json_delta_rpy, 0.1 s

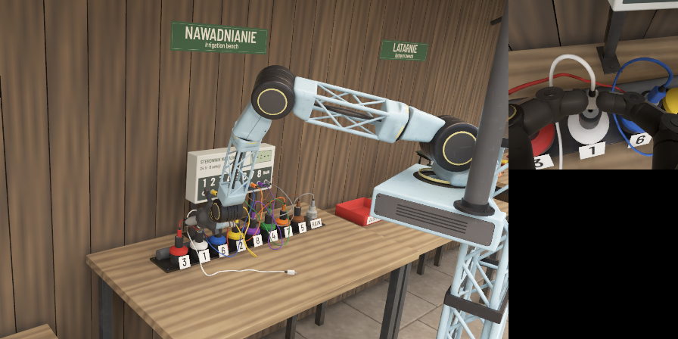R 873 70 156, 76 -41 -51, -46 -89 3, 7, tips 0 -17 157, 30 126 155, 0 13 159, -30 126 155. Camera -219 1374 868, 53 -80 -28, -82 -57 8

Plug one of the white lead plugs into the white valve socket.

{"arm": {"position": {"x": 0.5, "y": -0.5, "z": -0.7}, "grip": 0.00}}
